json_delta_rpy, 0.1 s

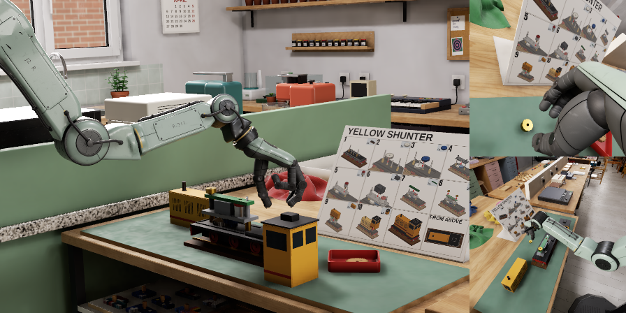R 676 -306 117, 3 -4 -100, 65 -76 4, 36, tips 19 28 149, 31 84 150, 8 84 150, -13 48 79. Camera -829 -1331 532, 78 60 -17, 60 -80 -4

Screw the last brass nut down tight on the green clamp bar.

{"arm": {"position": {"x": 3.5, "y": -4.5, "z": -8.8}, "grip": 0.32}}
